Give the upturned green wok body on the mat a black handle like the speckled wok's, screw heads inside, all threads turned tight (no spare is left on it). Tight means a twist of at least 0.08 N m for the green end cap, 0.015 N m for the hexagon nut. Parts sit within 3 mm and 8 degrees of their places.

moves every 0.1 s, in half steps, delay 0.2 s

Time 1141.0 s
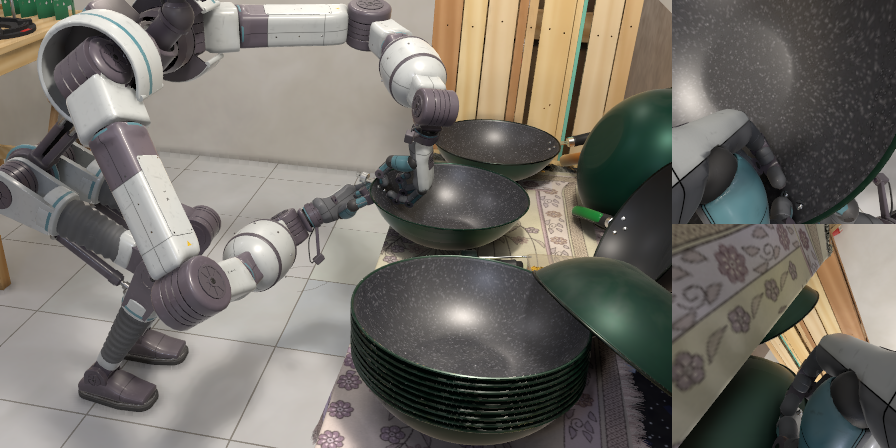C528 R532681641576449459543493590000t524546633i527569636m509556578e436688536 L534681642429558540437423499003t524459633i527426636m509445579e525601728

hold
hold
Li500501500m500500503
Lt500497500i501504500m500500514
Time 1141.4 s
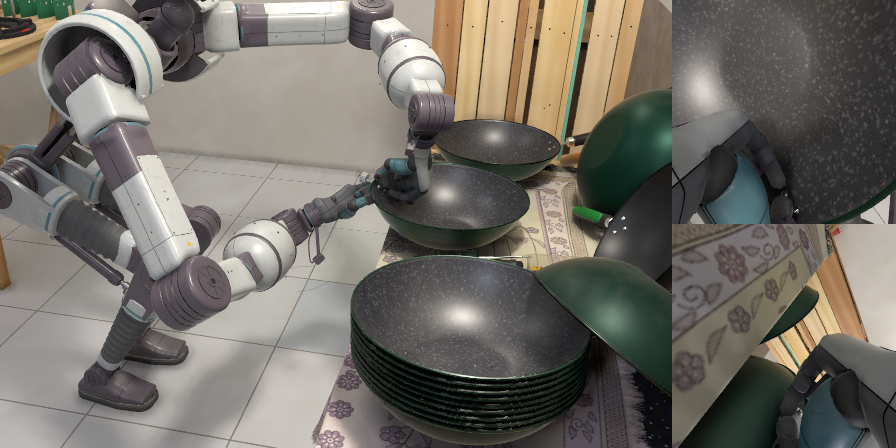C528 R532681641576449459543493590000t524546633i527569636m509556578e436688536 L534680642429557541434426488002t524458633i527426636m509445579e526599724

Lt500496500i501505500
Lt500496500i501505500
Lt500496500i500505500
Lt500497500i500500499
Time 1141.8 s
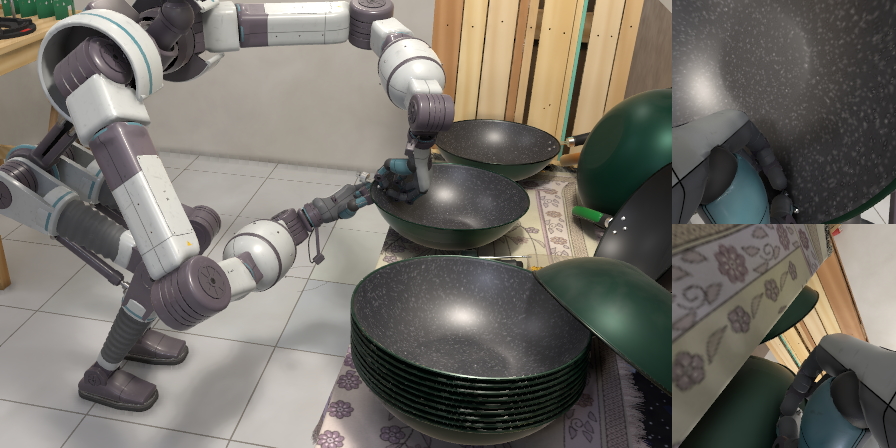C528 R532681641576449459543493590000t524546633i527569636m509556578e436688536 L533681642429557541434426488000t524455633i527429636m509446592e526599724

L500500500t500496500
Lt500500499i500503498
Lt500499498i500506498m500500497
Lt500497498i501507498m500501496
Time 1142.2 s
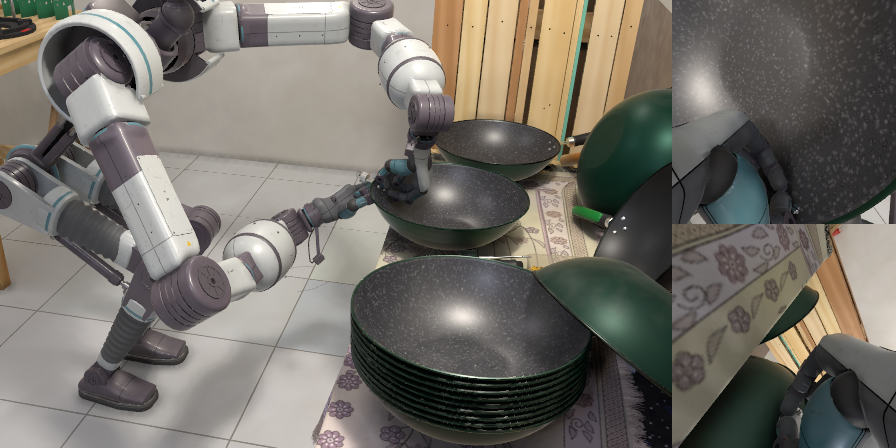C528 R532681641576449459543493590000t524546633i527569636m509556578e436688536 L534681642429557541434426489000t524452634i527429635m509445593e526599724

hold
Lt501496498m500500496
Lm500500496
Lm500500496
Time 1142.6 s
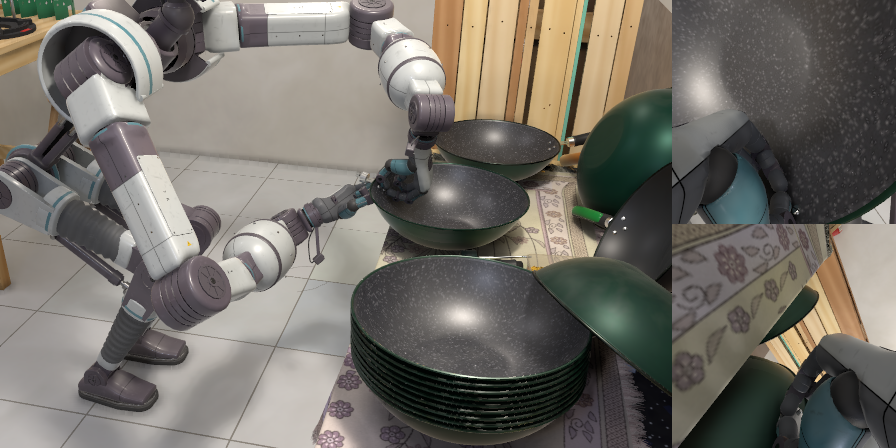C528 R532681641576449459543493590000t524546633i527569636m509556578e436688536 L534681642429557541434426488000t524453633i527431636m509446589e526599724

Lm500500496
L498498500493506504500m500500496
L498498500483512507500i501505498m500500496
L498500500485508507500t500499500m500500496
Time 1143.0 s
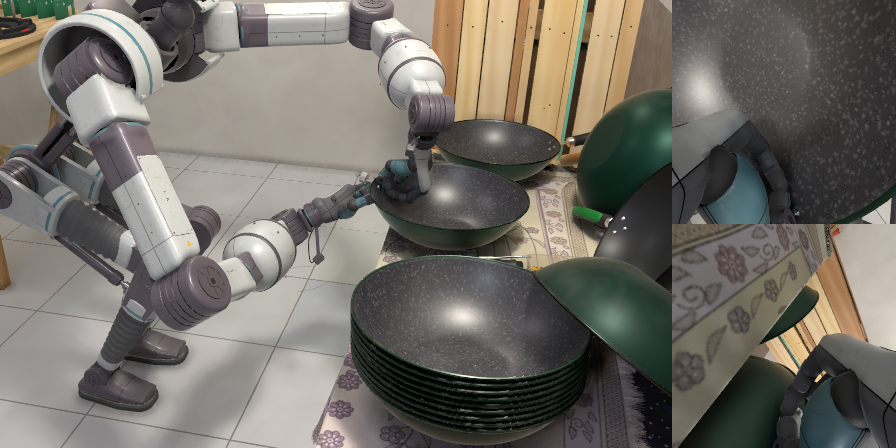C528 R532681641576449459543493590000t524546633i527569636m509556578e436688536 L534681642429557541434426489000t525450631i527432635m509446584e526600725

Lm500499497
Lt500498500
R500500500 L500500500
L500500500t500501500i500499499m500500504
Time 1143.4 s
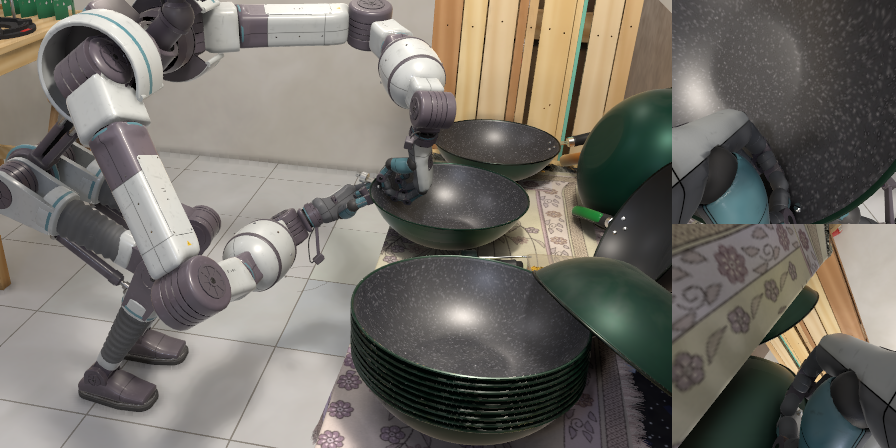C528 R532681641576449459543493590000t524546633i527569636m509556578e436688536 L534681642429558540436423498000t525451631i528435635m509445579e525601728

Lt500505501i499494500m500499509
L502500498498500500500t500507502i499491501m500501513
L502498500496502501500i499493501
hold
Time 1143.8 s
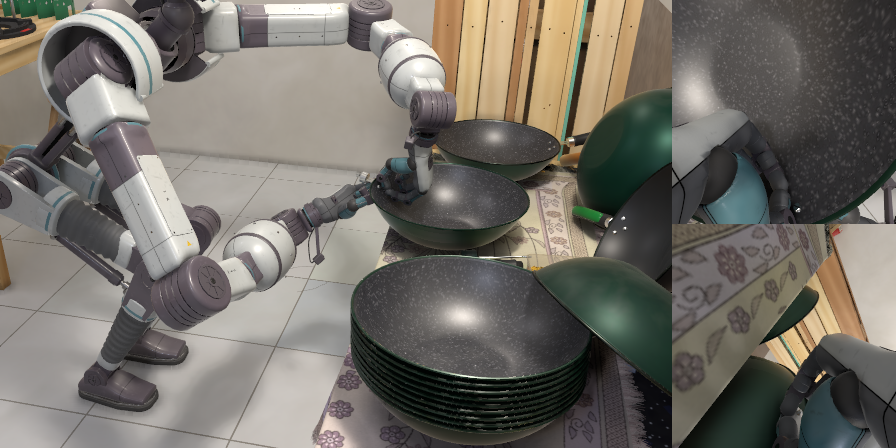C528 R532681641576449459543493590000t524546633i527569636m509556578e436688537 L534681641429558540436423498000t525453632i528431634m509445585e525601728

L500500500
hold
hold
L500500500493506505500t500502500i500499500
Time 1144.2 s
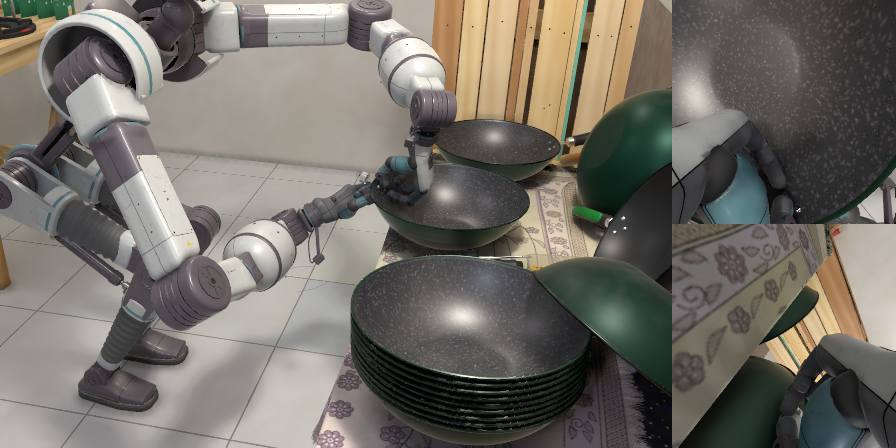C528 R532681641576449459543493590000t524546633i527569636m509556578e436688536 L534681641429558540437423500001t525458634i527426635m509446593e525601728

L500500502485510509500
L502500502482512512500
L502500502482512512500
L500502500487508507500
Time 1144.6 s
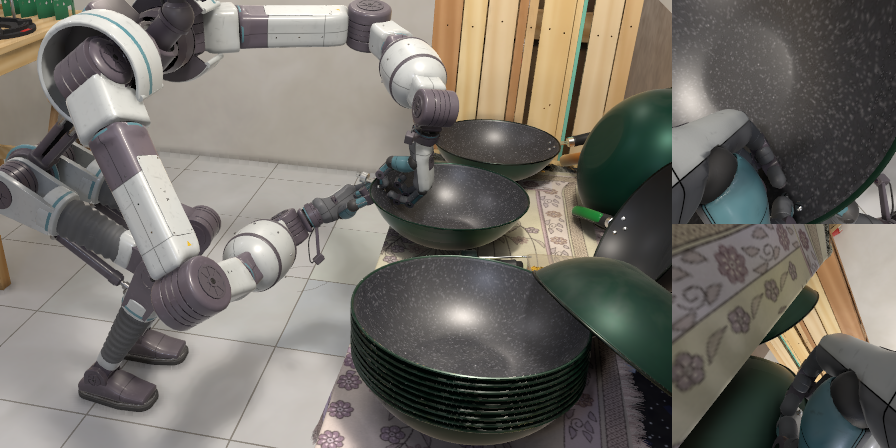C528 R532681641576449459543493590000t524546633i527569636m509556578e436688536 L534681641428557539443419513003t525459634i527425635m509446593e524604731

hold
hold
hold
L498502502t499496500i500504500
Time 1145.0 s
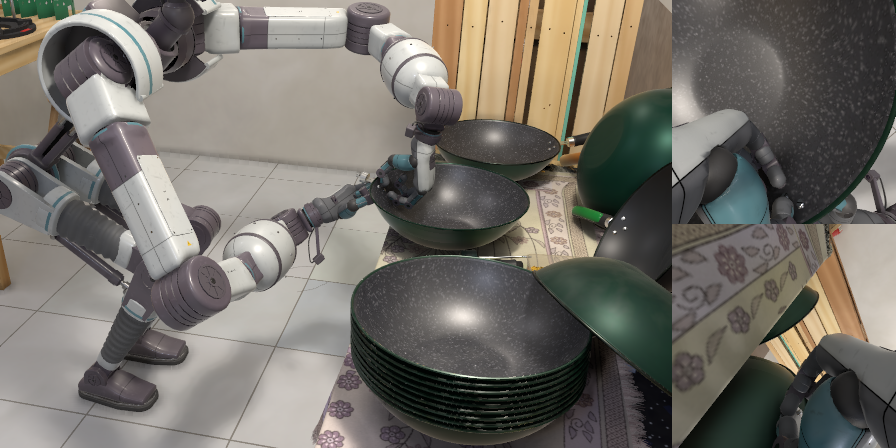C528 R532681641576449459543493590000t524546633i527569636m509556578e436688536 L534681641428558538444419518004t525459634i527425635m509446593e524605733

L496502503t499494500i500505500
Lt500494500
Lt500496500i500505500
Lt500497500i500505500
Lt500501500i500502500
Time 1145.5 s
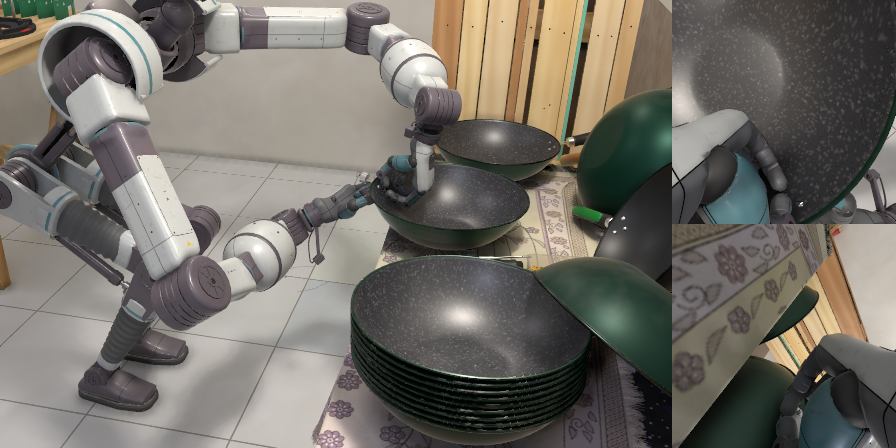C528 R532681641576449459543493590000t524546633i527569636m509556578e436688536 L534681642428558538444419517000t524454634i527430636m509446593e524605734

Lt501499498i501502498m500500499
Lt501498497i501503497m500500497
Lm500501496
Lt500497499i500504499m500500496
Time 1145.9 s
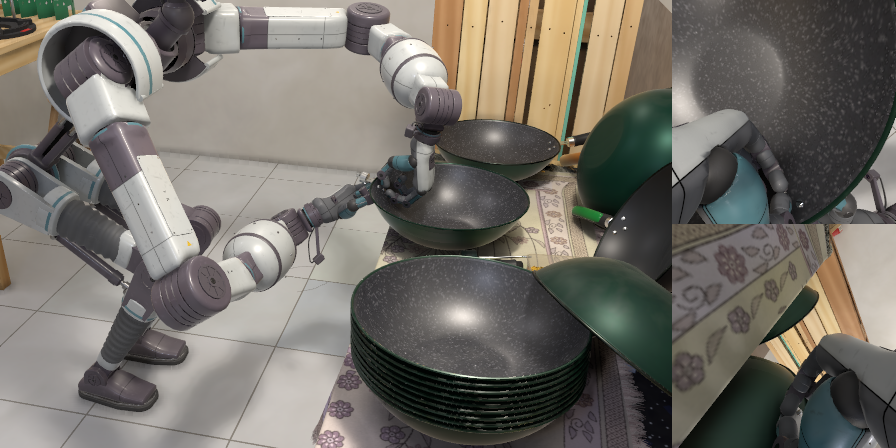C528 R532681641576449459543493590000t524546633i527569636m509556578e436688536 L534681642428558538444419517000t524454633i528431635m509446592e524605734

Li500503499m500500496
Lt500498500i500502500m500500496
Lt500497499i500502499
Lt500498500i500501500
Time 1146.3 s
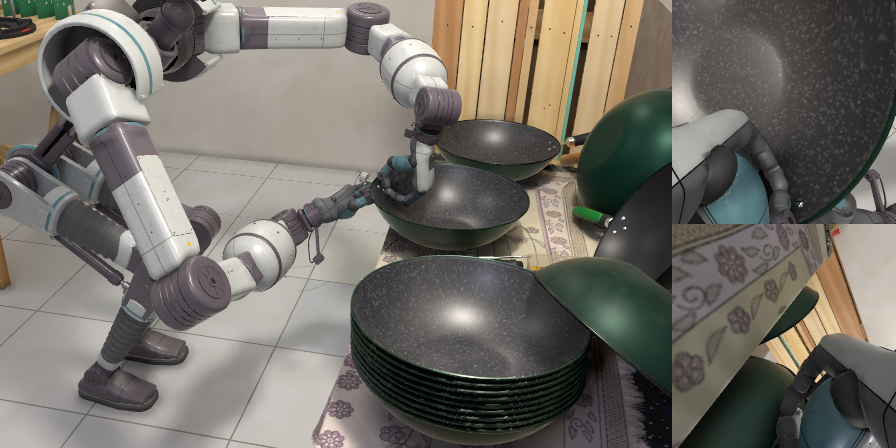C528 R532681641576449459543493590000t524546633i527569636m509556578e436688537 L534681642428558538444419517000t524452632i528434634m509446587e524605734

Lt500501500i500498500m500500503
Lt500504501i499495501m500499505
Lt500505501i499494501
Li499495501m499499504
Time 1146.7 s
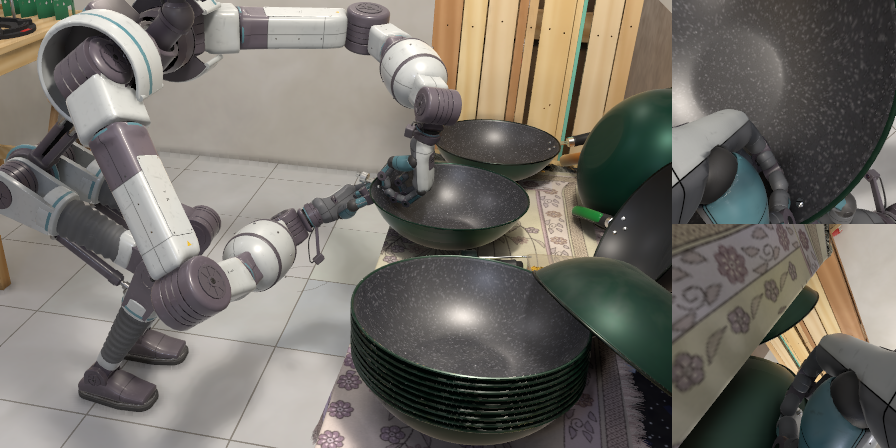C528 R532681641576449459543493590000t524546633i527569636m509556578e436688537 L534681642428558538444419517000t524452632i528433634m509446587e524605734

hold
Lm500500502
Lm500500502
hold
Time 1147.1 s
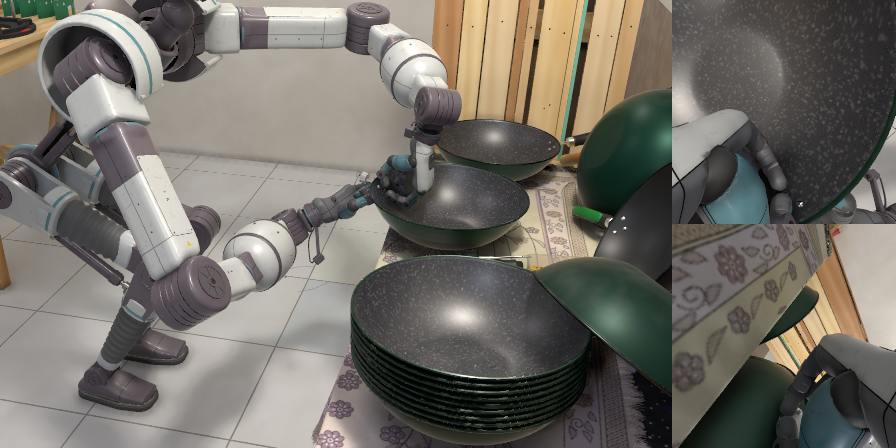C528 R532681641576449459543493590000t524546633i527569636m509556578e436688537 L534681642428558538444419517000t524456633i527427635m508445592e524605734

L498502500
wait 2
Lt500498500i500502500
Lt500495500i501505500
hold
Lt500496500i501505500
Lt500500499i500501499
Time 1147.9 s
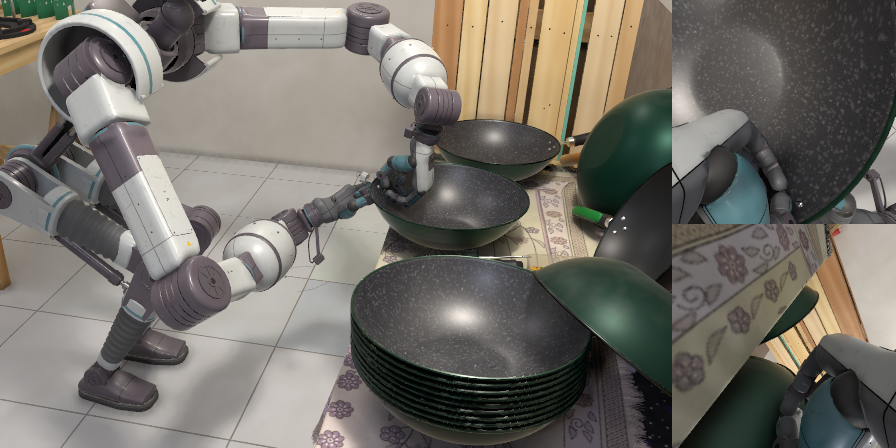C528 R532681641576449459543493590000t524546633i527569636m509556578e436688537 L534681642428558538444419517000t524454633i527430635m508445593e524606734

Lt500498498i500502498m500500498
Lt501496497i501504497m500501496
L498500502
Lm500500496
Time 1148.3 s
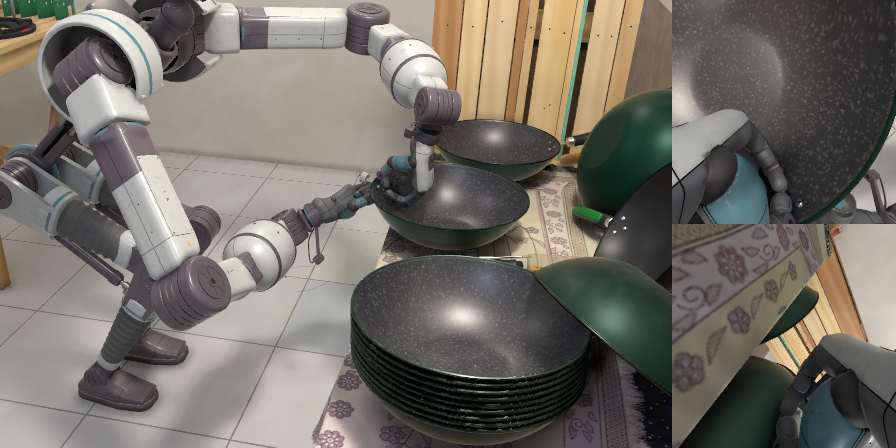C528 R532681641576449459543493590000t524546633i527569636m509556578e436688537 L534681642428558538444419517000t524454633i528431635m508446590e524606734

Lm500500496
Lm500500496
Lm500500496
hold
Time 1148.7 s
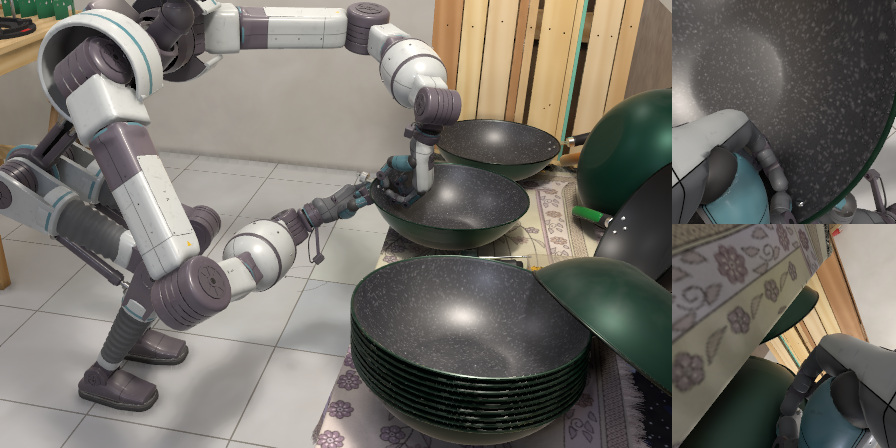C528 R532681641576449459543493590000t524546633i527569636m509556578e436688537 L534681642428558538444419517000t525454633i528431635m508446586e524606734

Lm500500496
hold
R500500500502498500500 Lm500500496
R500500498511490496500
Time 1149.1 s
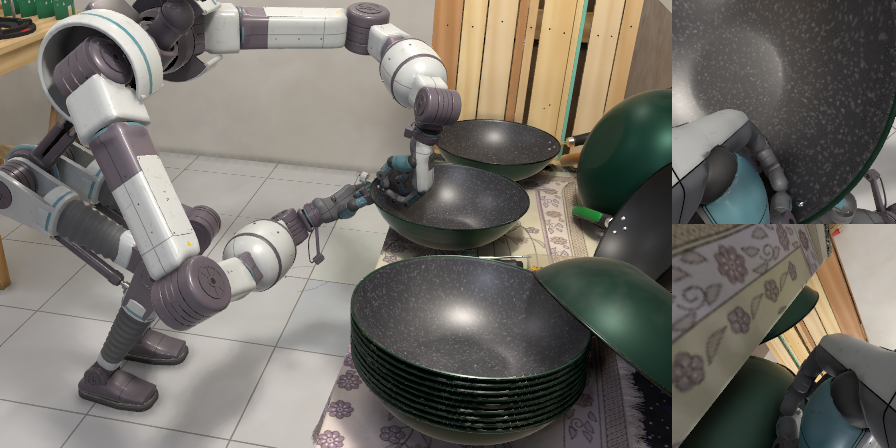C528 R532681641576449459543493590000t524546633i527569636m509556578e436688537 L534681642428558538444419517000t525454633i528431635m508446582e524606734

R500500498519486492500 Lm500499498
R500500500513490493500
R500500500505496497500
hold
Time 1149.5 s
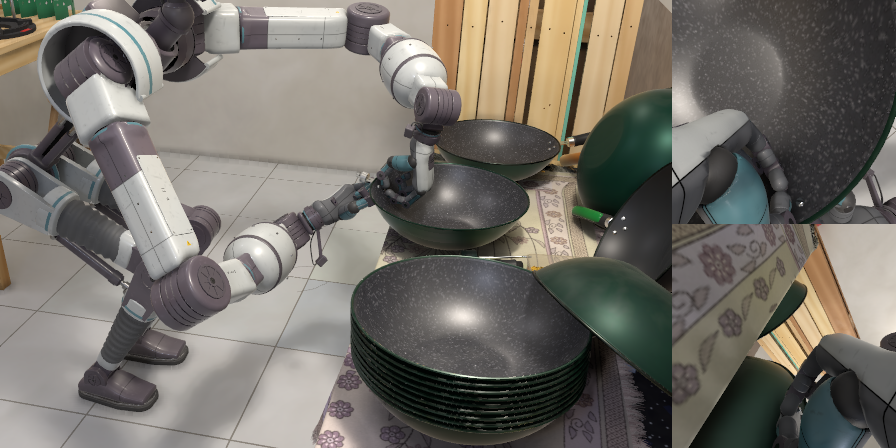C528 R532681641577450460536482592000t524546633i527569636m509556578e436687536 L534681642428558538444419517000t524453632i528431635m508445579e524605734

Li500503499m500499500
Rt501505497i501496498 Li500503499
R502498500500502500500t500501499i500499499 Lt500499500
Rt500499500i500501500
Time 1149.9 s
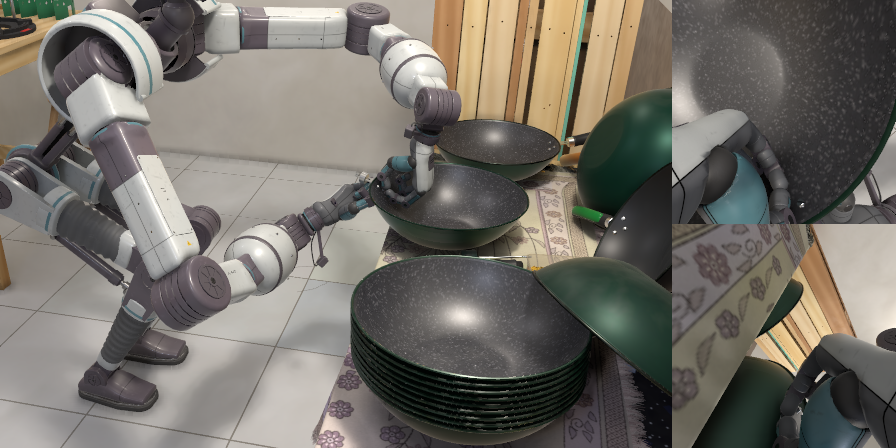C528 R532681641577450460536482592000t524546633i527569636m509556578e436687536 L534681642428558538444419517000t525450631i528432634m508444579e524606734

Lt500498500
R500500500t500498500i500502500
L500500500
R498498500t500498500i499503500 Lt500501500i500501500m500501503
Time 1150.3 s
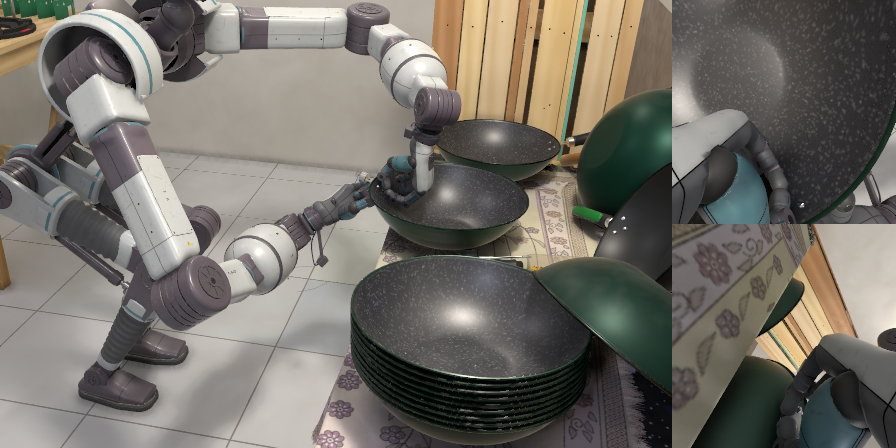C528 R532681641576450459537482591000t524545633i527569635m509556578e436688536 L534681642428558538444419517000t525450632i528432634m508444579e524606734

R496498503500502500500t500500501i499502501 L502498500t499504501i499497501m500500507
R496498503493512505500i499502501 L504494497503500505500t499506501i499495501m500501512
R499498504482520510500m500500502 L504490497504498511500i499495501m500501510
R500500502476522513500i500501500m500499504 L500486498507498515500
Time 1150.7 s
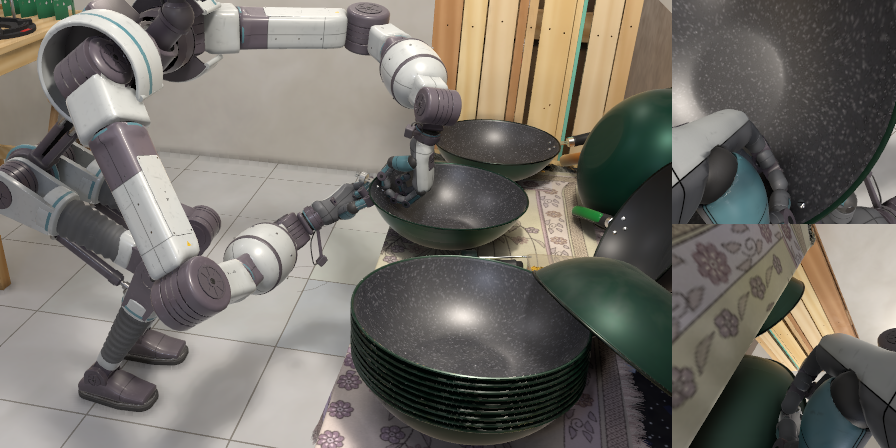C528 R531680641575450457542486590000t524544634i527572636m509556578e436689537 L534680642426555539447417516000t524454633i527429635m508445588e524606733

R500500502474520513500m500499507 L496484501507500515500m500500503
R500500500474518513500e502504508 L494490501
R500500500474518513500m500499506
R500500500474518513500m500500506 L498500502
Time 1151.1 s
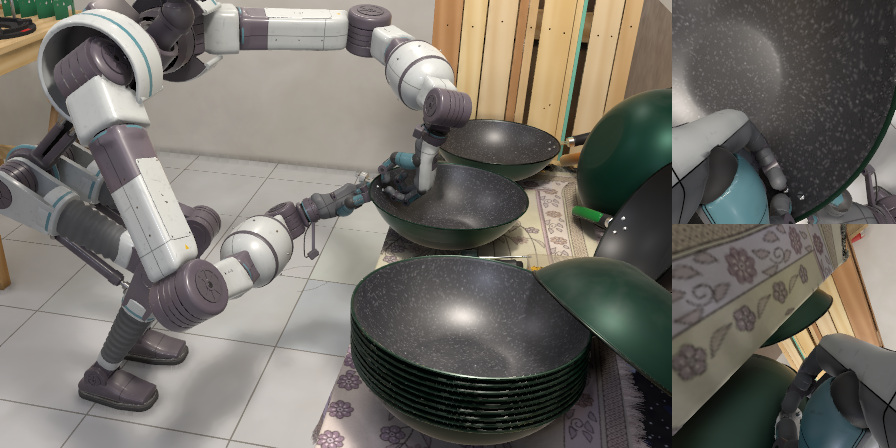C528 R531681641574449456554506584000t524544634i527573636m509555585e435691540 L533678642422548540453413513000t524456633i527427636m508446592e525606730

R500500500474518513500
R502500502474518513500m499500504e511504514
R500500502474518513500
R500498500474518513500
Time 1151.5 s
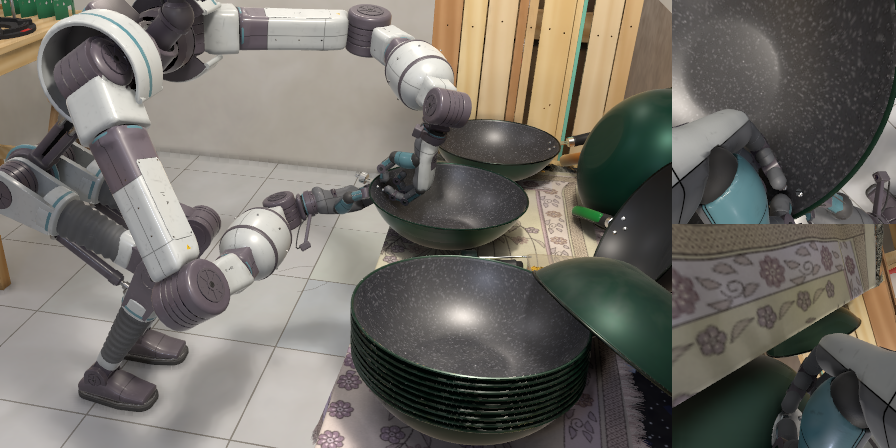C528 R532681641573448456563528573000t524544634i527573636m509554591e436692543 L533678642422548540453413513000t524456633i527427636m508446593e525606730

R500498500474518513500 L498500500
R502498502474518513500t500499500
R502500500476516513500e516502521
R502500500485510509500
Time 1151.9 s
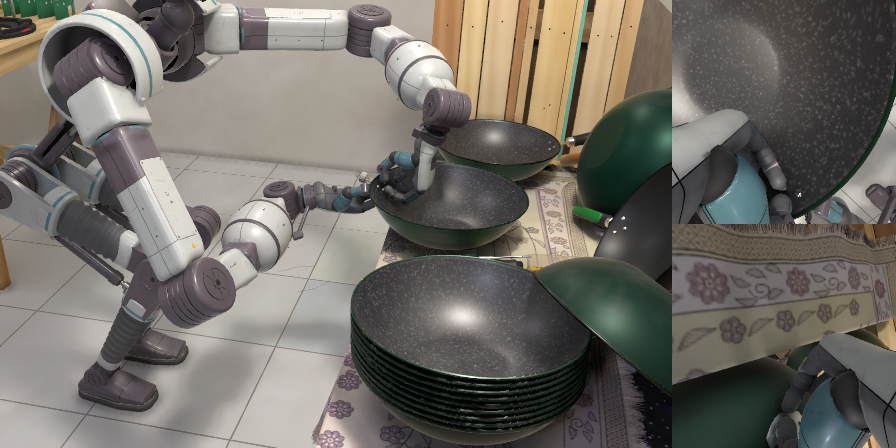C528 R531681642573447458568550554000t524545633i527573636m508554592e438694547 L533678642422548540453413513000t524456633i527427636m508446593e525606730

R502498500
L500500500
Rt499498500
hold
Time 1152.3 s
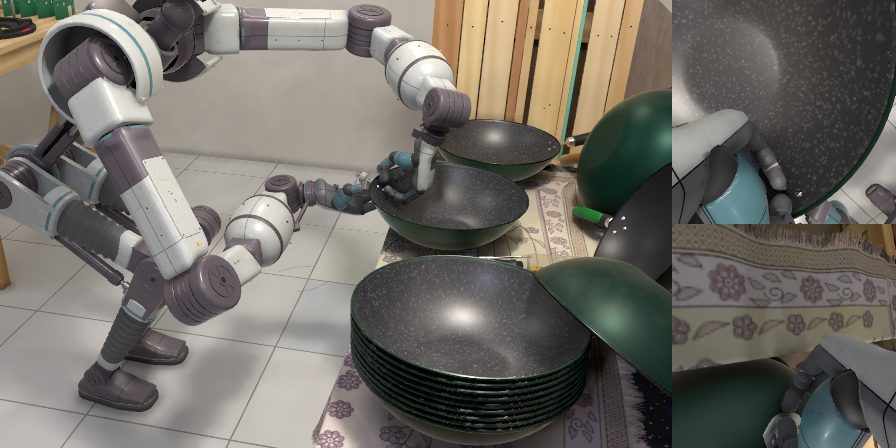C528 R532681642573447458568554550000t524545633i527573636m508554592e439694549 L533678642422548540453413513000t524456633i527427636m508446593e525606730

Ri500499500m500500501
R500502498500502498500t500504501i500496500
R502504498i500495500 L498502500
R502504498500502498500t501505500i501495500
Rt500500499 L498502500
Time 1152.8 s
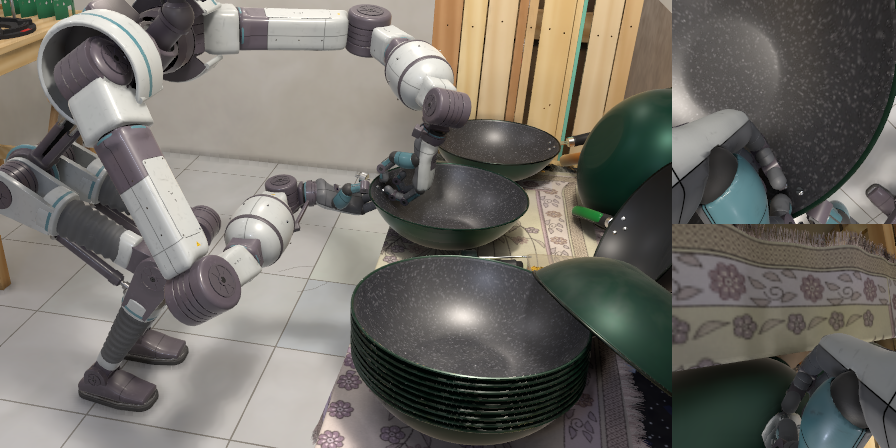C528 R532681641573446457569554549000t524545633i527571636m508554593e439694549 L533678642422548540453413513000t524456633i527427636m508446593e525606730

Rt501502498i501498498m500501499 L498502500500498502500
Rt501504497i501497497m500500497
Ri500497497m501500496 L500500500500500500500
Rt501506498i500496498m501500496
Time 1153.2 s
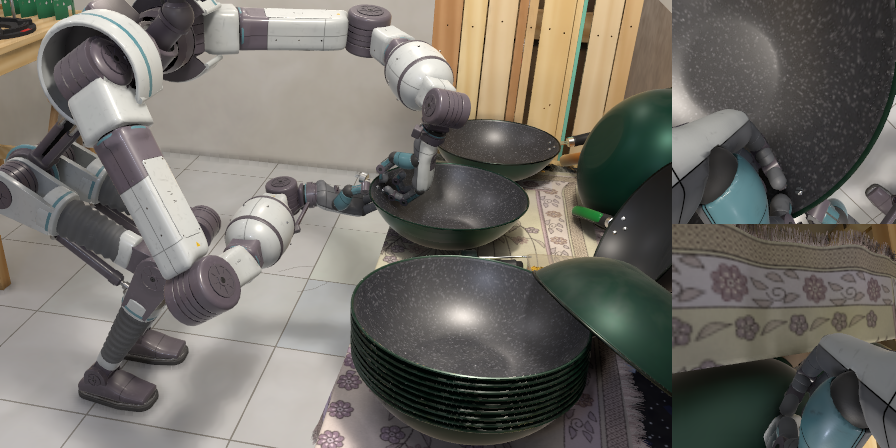C528 R532681641572446457569553549000t524546633i528568636m508554592e439694549 L532678642421547540454412512000t524456633i527428635m508446593e525607730

Ri501495498m500500496 Li500499500
Rt501507497i501494497m500500496
Rm500500496
Rm500500496
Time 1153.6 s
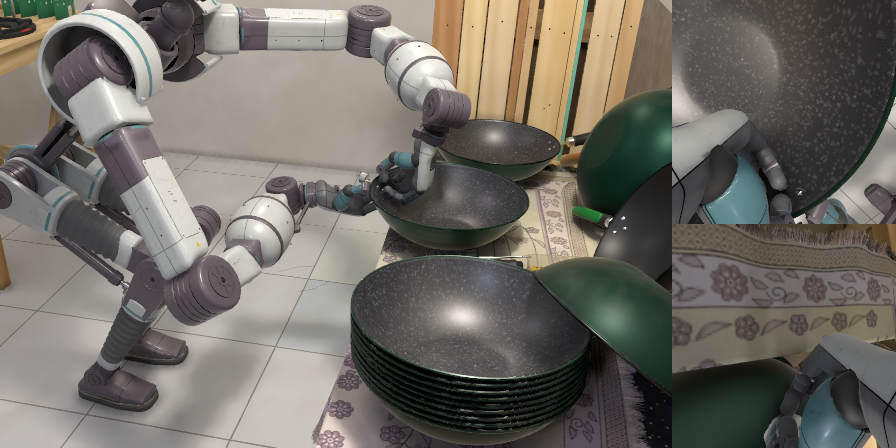C528 R532681641572446457569553549000t524546633i528568635m509554587e439694549 L532678642422547540453412513000t524456633i527427635m508446593e525606730

Rm500500496 Li500499501
Rm500500496 L498500500
L494500501
R502500500507496496500m500501498
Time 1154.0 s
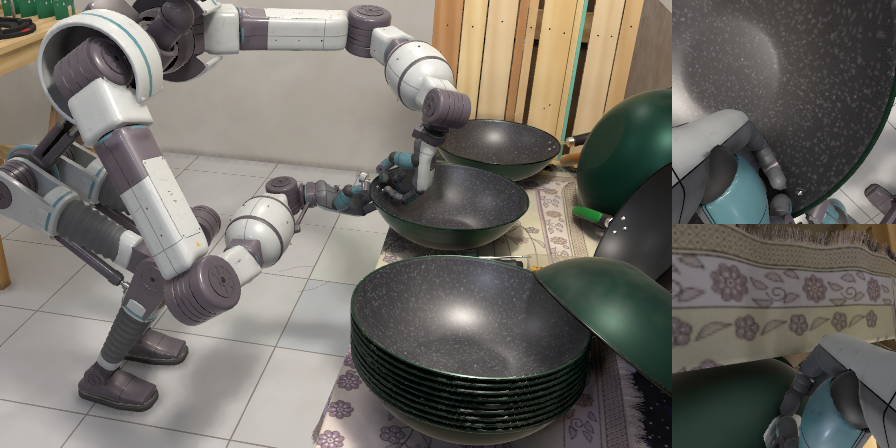C528 R532681641572446457569553549000t524546634i527568635m509554582e439694549 L532678642422547540453412513000t524456633i527427635m508446593e525606730

R502500500518488490500
R500500500526482487500 Li499500501
R500500500526480487500
R500500498526480489500e493488473
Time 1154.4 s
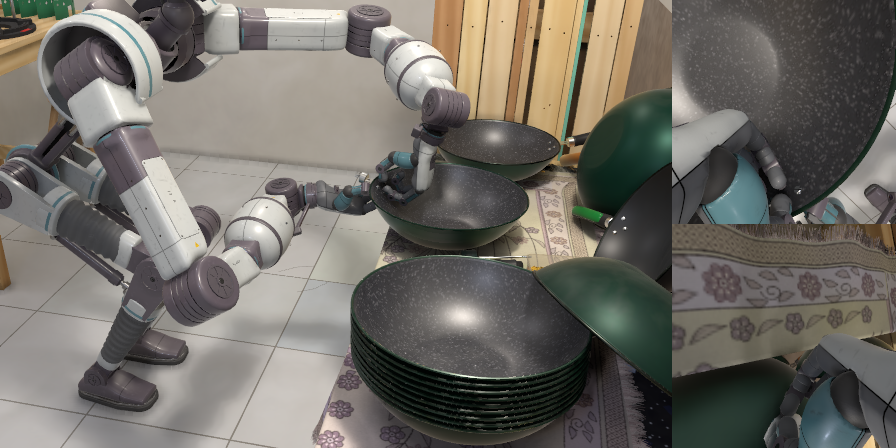C528 R532681641572446456569545557000t524546634i527568635m509555579e437694547 L532678642422548540453413513000t524456633i527427635m508446593e525606731

R500500498526480489500
R502500498526478487500
R502502498526478487500 Li499499501
R502502498524480489500
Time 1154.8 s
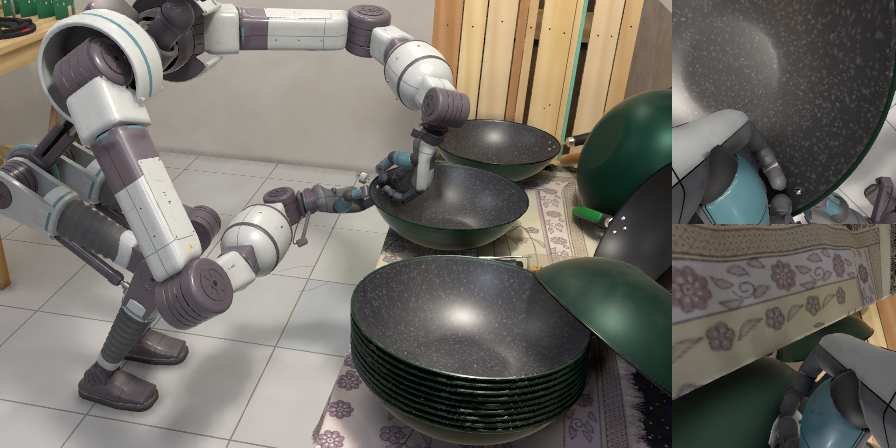C528 R531681641573448455563525574000t524546633i527568635m509555579e435692542 L532678642422548540453413513000t524456633i527428635m508446593e524606731

R500502500524480489500e500488482 Li499498501
R500502500526478487500
R502502498526478487500
R502502498526480487500
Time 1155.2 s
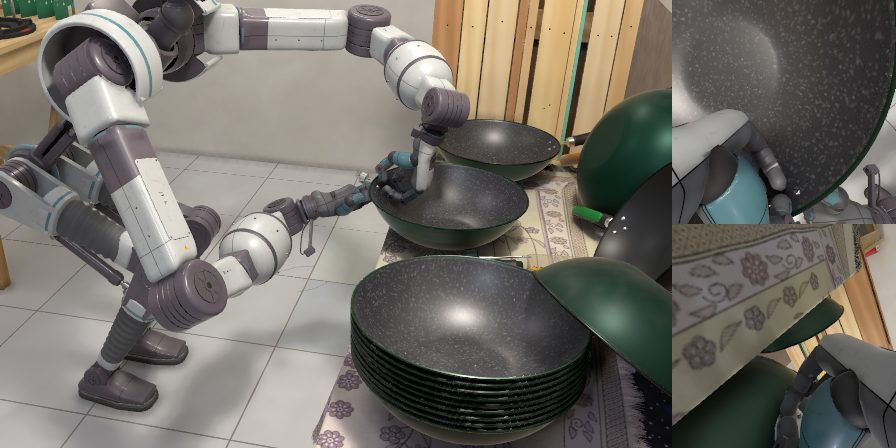C528 R531681641575450457552505585000t523546633i527569636m509555579e434690538 L532678642422548540453413513000t524456633i527427635m508446593e524606731

R502502498526482487500
R500502498518486490500
hold
R502502500502498498500
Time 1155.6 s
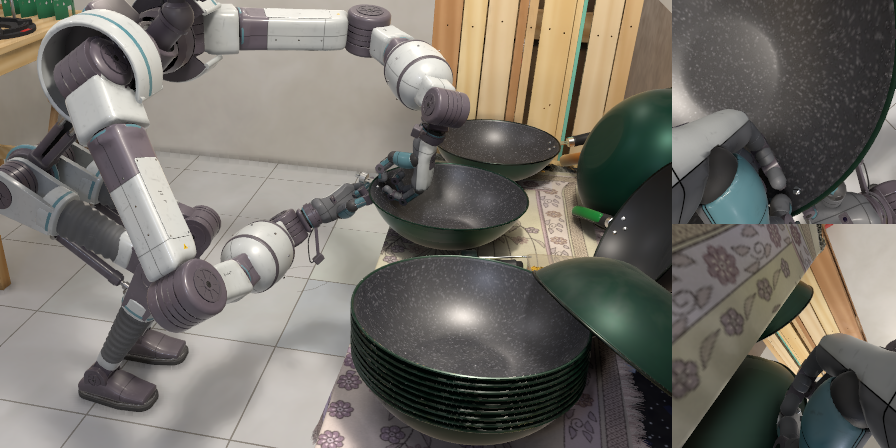C528 R531681641576451458539483591000t523546633i527569636m509555579e434690537 L532678642422548540453413513000t524456633i527427635m508446593e525606731

hold
hold
R500502500500502500500t501504498i501496498 L500502502
R500502500498504500500t500501500i500499500 L502500502
